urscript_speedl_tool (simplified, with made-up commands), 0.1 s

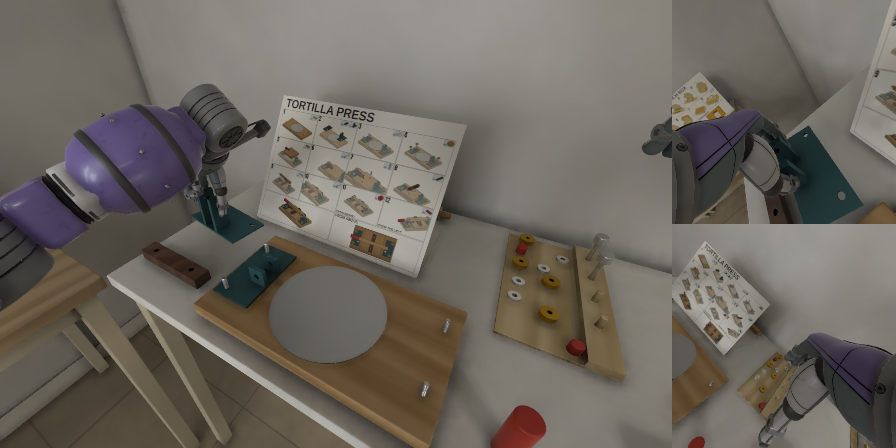R 276 101 203, 0 100 0, 25 0 97, 96, tips 15 -12 123, 21 106 124, 4 106 125, -13 107 122. L -243 328 508, 0 100 1, 78 0 -62, 40, tips 15 -19 124, 24 -74 126, 7 -74 125, -10 -42 57. Base. Camera 447, 0 59 81, 100 0 0

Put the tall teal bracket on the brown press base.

right: speedl(in_tool([0.000, 0.000, 0.000, 0.00, 0.00, 0.00]), a=5)
right: rq_move(0)
right: set_thumb([0.000, 0.000, 0.000])
right: set_index([0.000, 0.000, 0.000])
right: set_middle([0.000, 0.000, 0.000])
right: set_ring([0.000, 0.000, 0.000])
left: speedl(in_tool([0.033, 0.199, -0.098, 0.02, 0.04, 0.80]), a=5)
left: rq_move(189)
left: set_thumb([0.000, 0.000, 0.000])
left: set_index([0.000, 0.000, 0.000])
left: set_middle([0.000, 0.000, 0.000])
left: set_ring([0.000, 0.000, 0.000])
set_base([0.000, 0.000, 0.00])
